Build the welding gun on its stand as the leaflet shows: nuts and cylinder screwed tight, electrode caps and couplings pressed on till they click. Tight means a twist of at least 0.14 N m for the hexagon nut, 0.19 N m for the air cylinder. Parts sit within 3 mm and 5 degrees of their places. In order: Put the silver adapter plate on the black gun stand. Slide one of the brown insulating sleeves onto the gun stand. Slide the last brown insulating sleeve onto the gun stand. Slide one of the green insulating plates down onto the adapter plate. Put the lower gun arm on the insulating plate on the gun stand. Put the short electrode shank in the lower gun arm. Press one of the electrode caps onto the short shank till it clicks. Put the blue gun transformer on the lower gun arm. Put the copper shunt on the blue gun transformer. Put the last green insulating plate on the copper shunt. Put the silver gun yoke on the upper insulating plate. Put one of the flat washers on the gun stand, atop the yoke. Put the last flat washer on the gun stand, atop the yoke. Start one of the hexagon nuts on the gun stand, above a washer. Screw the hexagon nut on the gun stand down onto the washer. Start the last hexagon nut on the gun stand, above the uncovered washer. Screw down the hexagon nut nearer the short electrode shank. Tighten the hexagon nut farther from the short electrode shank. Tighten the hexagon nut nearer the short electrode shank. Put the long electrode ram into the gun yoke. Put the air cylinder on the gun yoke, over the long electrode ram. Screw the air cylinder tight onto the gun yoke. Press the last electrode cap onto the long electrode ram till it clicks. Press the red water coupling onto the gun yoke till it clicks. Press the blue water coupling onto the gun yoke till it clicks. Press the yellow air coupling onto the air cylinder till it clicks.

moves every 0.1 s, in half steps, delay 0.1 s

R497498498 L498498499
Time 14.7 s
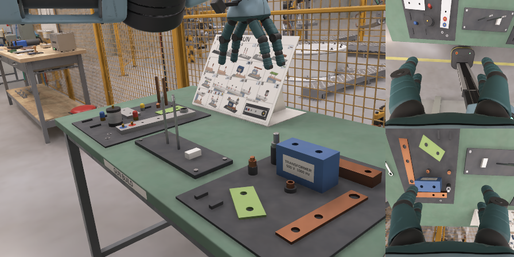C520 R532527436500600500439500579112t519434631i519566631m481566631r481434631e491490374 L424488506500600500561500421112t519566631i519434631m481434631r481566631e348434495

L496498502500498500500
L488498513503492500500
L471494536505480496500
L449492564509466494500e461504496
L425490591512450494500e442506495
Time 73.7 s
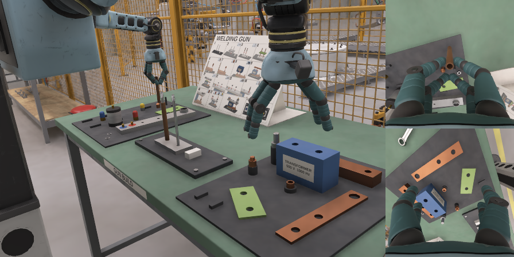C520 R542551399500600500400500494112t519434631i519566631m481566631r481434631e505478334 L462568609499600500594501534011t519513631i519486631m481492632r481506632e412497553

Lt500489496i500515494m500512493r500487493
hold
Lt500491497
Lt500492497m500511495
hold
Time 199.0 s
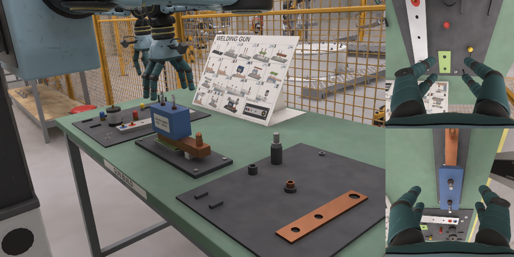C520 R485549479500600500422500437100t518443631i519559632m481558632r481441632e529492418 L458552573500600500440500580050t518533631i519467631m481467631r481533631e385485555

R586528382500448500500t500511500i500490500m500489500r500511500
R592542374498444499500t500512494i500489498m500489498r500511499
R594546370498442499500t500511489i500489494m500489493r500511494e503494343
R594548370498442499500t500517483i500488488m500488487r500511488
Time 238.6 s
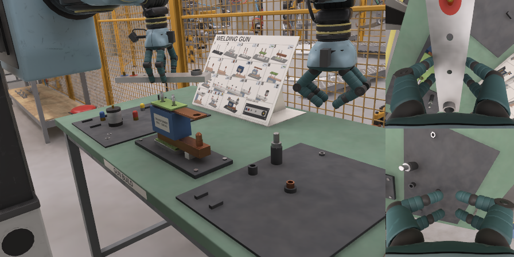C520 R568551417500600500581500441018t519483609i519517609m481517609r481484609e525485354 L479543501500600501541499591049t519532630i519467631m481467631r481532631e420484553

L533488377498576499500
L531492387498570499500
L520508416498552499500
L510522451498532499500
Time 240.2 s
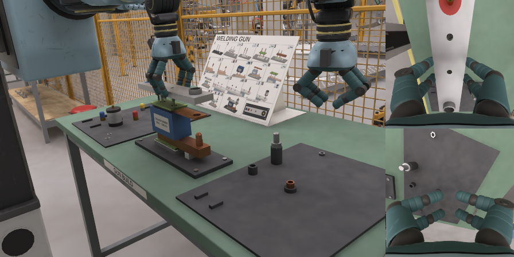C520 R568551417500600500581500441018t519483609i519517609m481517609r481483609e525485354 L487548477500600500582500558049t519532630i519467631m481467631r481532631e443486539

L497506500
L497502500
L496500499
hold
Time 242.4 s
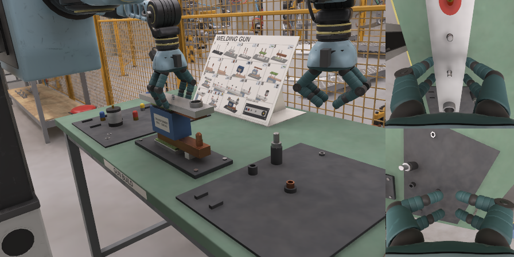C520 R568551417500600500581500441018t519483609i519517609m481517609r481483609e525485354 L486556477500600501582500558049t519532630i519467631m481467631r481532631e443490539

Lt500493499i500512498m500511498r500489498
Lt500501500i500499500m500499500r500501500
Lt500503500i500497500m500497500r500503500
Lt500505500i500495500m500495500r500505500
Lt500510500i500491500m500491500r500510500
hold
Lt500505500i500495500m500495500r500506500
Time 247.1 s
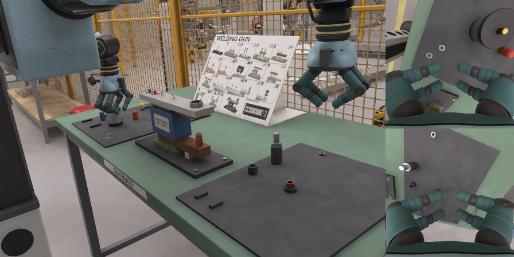C520 R567551417500600500581500441018t519483609i519517609m481517609r481483609e525485354 L433579526499600500542500591021t519518609i519481609m481480609r481520609e369490549

Lt500497499i500504498m500503498r500495498
Lt500502501i500499501m500498501r500500501
hold
Li500498502
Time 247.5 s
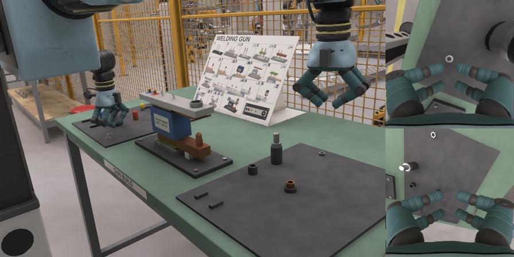C520 R567551417500600500581500441018t519483609i519517609m481517609r481484609e525485354 L430587523500600501542500591016t519516608i519484607m481484607r481516607e370493550

Lm500499501r500501501
hold
hold
L500500500
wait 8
L500514497498498499500e515500506
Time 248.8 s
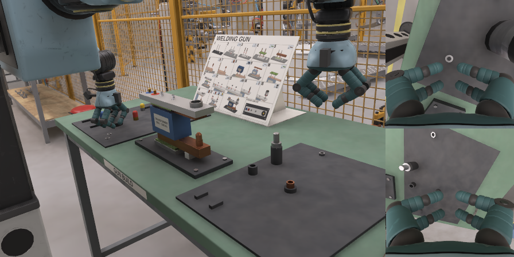C520 R567551417500600500581500441018t519483609i519517609m481517609r481483609e525485354 L430587524500600501542500591020t519518609i519482609m481482609r481518609e371493550

L501528496e521506508
L500534497
L497532498
L498524499
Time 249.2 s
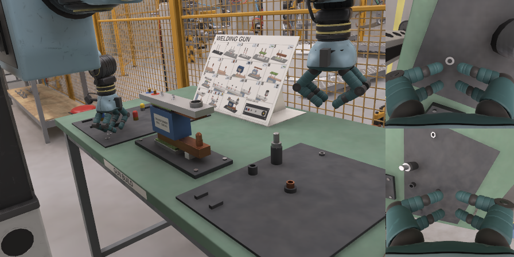C520 R567551417500600500581500441018t519483609i519517609m481517609r481483609e525485354 L430592523500600500542500591020t519518609i519482609m481482609r481518609e373493551

L498516499
L498510499
hold
hold
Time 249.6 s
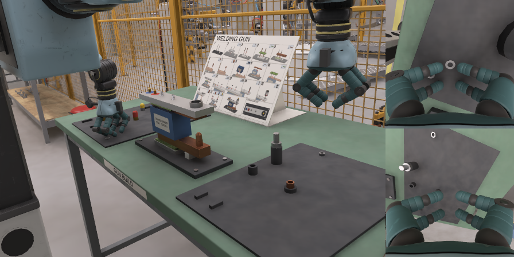C520 R567551417500600500581500441018t519483609i519517609m481517609r481484609e525485354 L430595523500600500542500591020t519518609i519482609m481482609r481518609e375495551

Lt500495500i500505500m500505500r500495500
hold
hold
Lt500496501i500504501m500504501r500496501
Lt500496501i500504501m500504501r500496501
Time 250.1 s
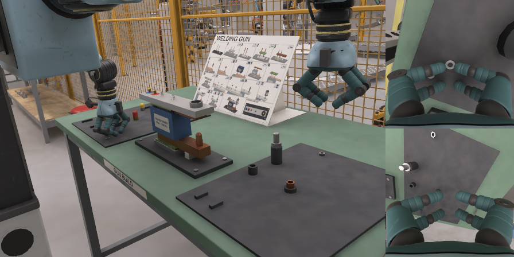C520 R567551417500600500581500441018t519483609i519517609m481517609r481483609e525485354 L430595523500600500542500591011t519514608i519487608m481486608r481513608e375495551

Lt500496501i500504501m500504501r500496501
Lt500495500i500505500m500505500r500495500
Lt500500499i500500499m500505500r500495500
Lm500505500r500495500
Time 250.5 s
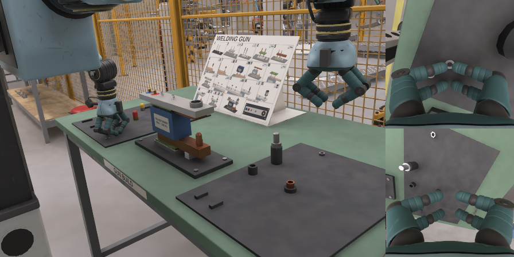C520 R567551417500600500581500441018t519483609i519517609m481517609r481483609e525485354 L430594523500600500542500591006t519511610i519489610m481490609r481509609e375495551

Lt500498498i500503498m500501499r500499499
Lt500496498i500505497m500502497r500498497
L497498500i500505498
L497490500
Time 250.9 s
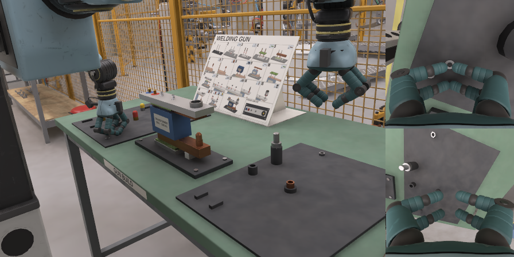C520 R567551417500600500581500441018t519483609i519517609m481517609r481483609e525485354 L430595523500600500542500591006t519511609i519489609m481493609r481506609e375495551

L498484499
L498478499i500506497
L502460501
L507428505
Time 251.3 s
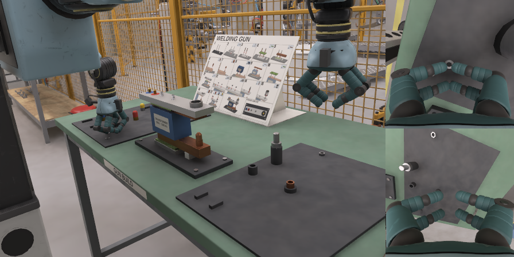C520 R567551417500600500581500441018t519483609i519517609m481517609r481483609e525485354 L430593523500600500542500591006t519510609i519488610m481493608r481506608e374494551

L523396516
L547372533
L564362538500502500500
L567364530500504500500
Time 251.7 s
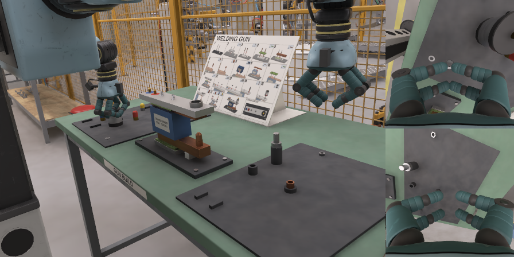C520 R567551417500600500581500441018t519483609i519517609m481517609r481484609e525485354 L434577526500600500541500591004t519510609i519489610m481493608r481506608e369490549

L567380506500510500500
L567404474499516502500e568486528
L570432439499522502500t500498499i500506495e602488533
L572456409500530500500e627488531
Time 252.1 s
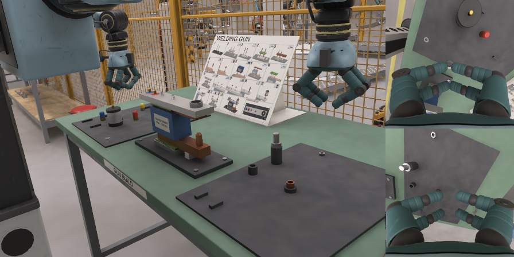C520 R567551417500600500581500441018t519483609i519517609m481517609r481483609e525485354 L446557528500600500545500589004t519510609i519489610m481493608r481506608e374487552

L568472386500534500500e643498523
L561480372500536500500e654500511
L562484370500536500500e662498497
L575484377498536499500
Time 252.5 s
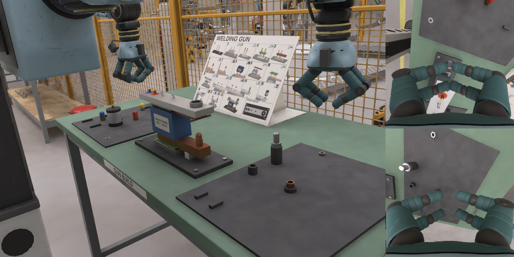C520 R568551417500600500581500441018t519483609i519517609m481517609r481484609e525485354 L458551511500600501561500579005t519510609i519490609m481493608r481506608e397486556

L588486389498536499500
L603486399498536499500
L592498418498530499500
L564520445498520499500
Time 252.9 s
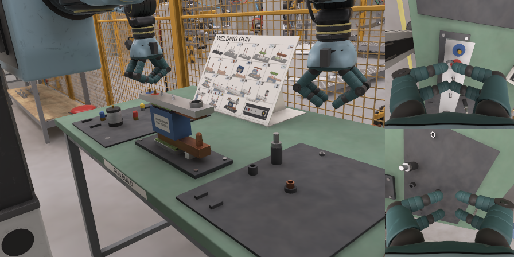C520 R568551417500600500581500441018t519483609i519517609m481517609r481484609e525485354 L470549494499600501574500567005t519511610i519490609m481493608r481506608e425485551

L532528471
L510522490498504496500
hold
hold
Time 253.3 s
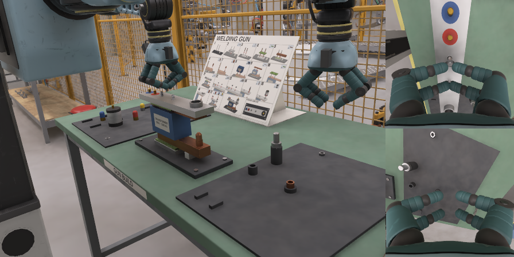C520 R568551417500600500581500441018t519483609i519517609m481517609r481483609e525485354 L481552485499600501582500558005t519511610i519490609m481493608r481506608e435487545

Li500504497
hold
hold
hold
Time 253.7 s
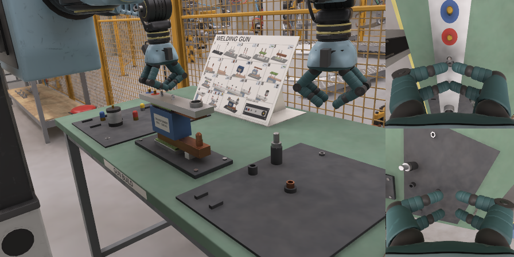C520 R568551417500600500581500441018t519483609i519517609m481517609r481484609e525485354 L481552485500600500582500558005t519511610i519490609m481493608r481506608e435488545

L494500501
L494508501
L496516499
L497518500
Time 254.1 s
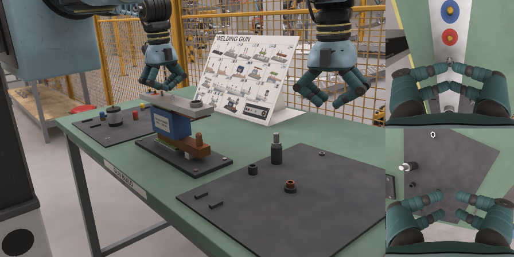C520 R568551417500600500581500441018t519483609i519517609m481517609r481483609e525485354 L481553485500600500582500558005t519511610i519490609m481493608r481506608e435488546

L498514499500502500500
L497508500
hold
hold
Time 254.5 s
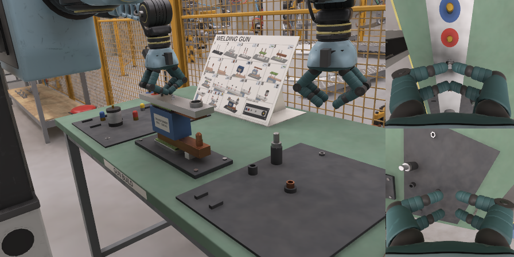C520 R568551417500600500581500441018t519483609i519517609m481517609r481483609e525485354 L481555485500600500582500557005t519511610i519490609m481493608r481506608e435489545

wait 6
L494504501
L494510501
L497514500
L497512500
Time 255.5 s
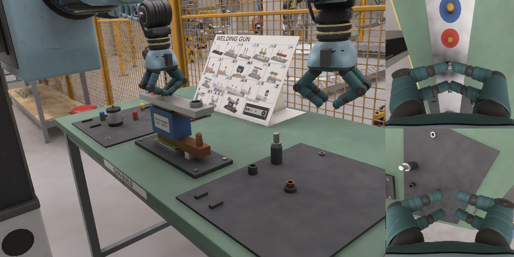C520 R568551417500600500581500441018t519483609i519517609m481517609r481483609e525485354 L480556485500600500582500557005t519511610i519490609m481493608r481506608e435489545

L497508500
Lt500496497i500504498
hold
hold
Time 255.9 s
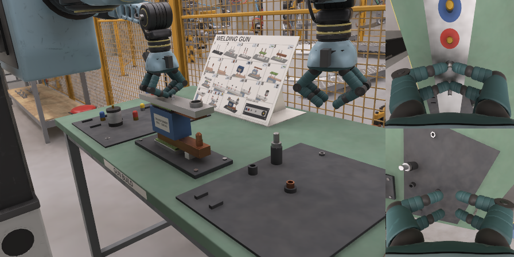C520 R568551417500600500581500441018t519483609i519517609m481517609r481483609e525485354 L481557485500600500582500557005t519510609i519489609m481493608r481506608e435490545

Lt500498499i500502499m500501499r500499499
Lt500500501i500500499m500500499r500500499
Lt500503500i500498500m500498500r500502500
Lt500505500i500495500m500496500r500504500
Lt500509501i500491501m500491501r500510501
Lt500509501i500491501m500491501
Lt500508501i500491501r500508501
L497502500t500506501i500493501
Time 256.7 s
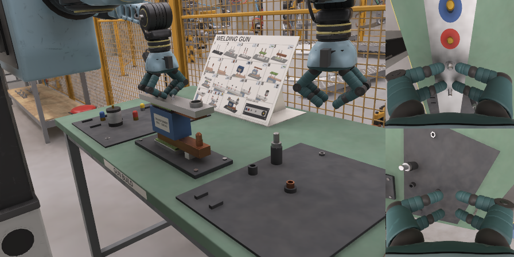C520 R568551417500600500581500441018t519483609i519517609m481517609r481484609e525485354 L480557485500600500582500557017t519517609i519483608m481486608r481514608e435490545

L497498500
L497492500i500497501
L497480500t500498499i500503499m500502499r500498499
L497464500t500496498i500506498m500504498r500496498
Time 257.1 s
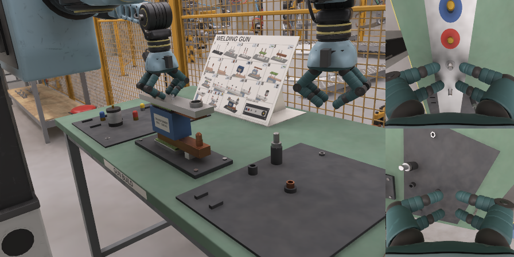C520 R568551417500600500581500441018t519483609i519517609m481517609r481483609e525485354 L480557485500600500582500557029t519522609i519477609m481483609r481518609e435490545

L497462500
Lt500500501i500500501m500499501r500501501
Lt500499500i500502500m500500501r500499500
Lt500499502i500500502m500496502r500503502
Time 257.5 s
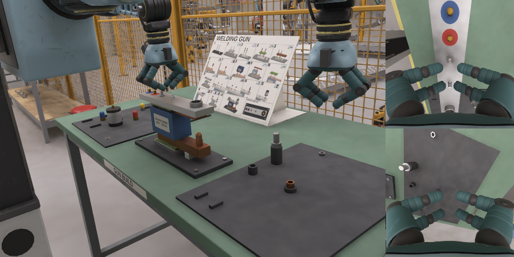C520 R568551417500600500581500441018t519483609i519517609m481517609r481484609e525485354 L480552485500600500582500557020t519519608i519482608m481486607r481515607e435488546

L497498500t500499501i500500501
Lr500503501
L494496501500498500500
L485480507500496500500
L468466517500492500500
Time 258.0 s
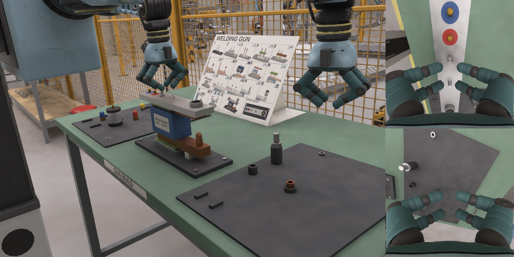C520 R568551417500600500581500441018t519483609i519517609m481517609r481483609e525485354 L480551485500600500582500557020t519518609i519482609m481482609r481517609e435488546

L431472539500480500500
L399488563500468500500e389488549
L394504594500460500500e355490549
L410510620500456500500
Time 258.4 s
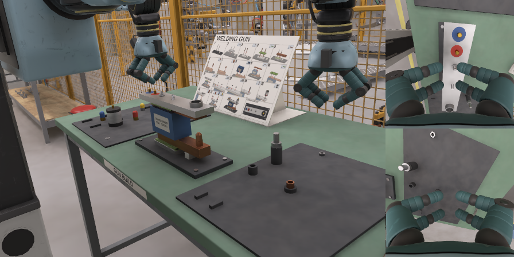C520 R568552417500600500581500441018t519483609i519517609m481517609r481483609e525485354 L474547489500600500578500563020t519518609i519482609m481482609r481518609e425485551

L427510635499456502500
L436514636500456503500
L437528620500460503500
L435548596502466501500
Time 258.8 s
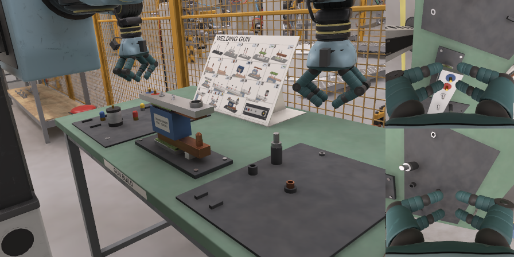C520 R567551417500600500581500441018t519483609i519517609m481517609r481484609e525485354 L458549511501600499557500582020t519518609i519482609m481482609r481518609e396485556

L437582558502476501500
L436614521503484502500
L430640485
L421650459
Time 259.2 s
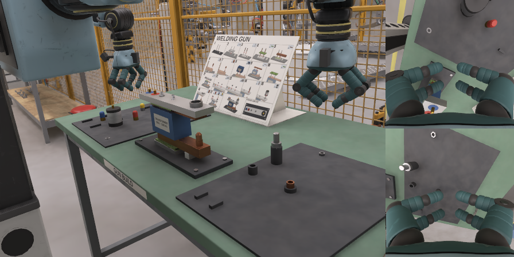C520 R567551417500600500581500441018t519483609i519517609m481517609r481484609e525485354 L448561523500600499543500590020t519518609i519482609m481482609r481518609e380488553

L414632444
L417604441e487526494
L438562456e492516494
L466530476e496504499
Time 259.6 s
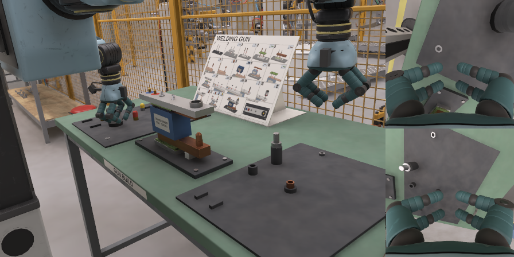C520 R568551417500600500581500441018t519483609i519517609m481517609r481484609e525485354 L435584516499600501542500591020t519518609i519482609m481482609r481518609e377494552

L487510491498500499500
hold
hold
hold
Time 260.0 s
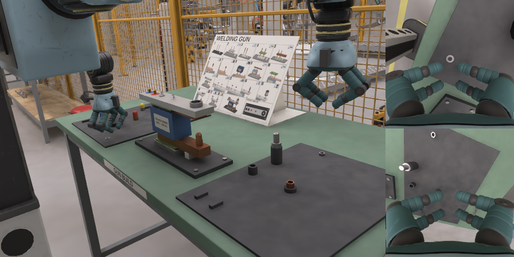C520 R567551417500600500581500441018t519483609i519517609m481517609r481483609e525485354 L431588513500600500542500591020t519518609i519482609m481482609r481518609e376495551

hold
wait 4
L500514500
L501528498
L501534498
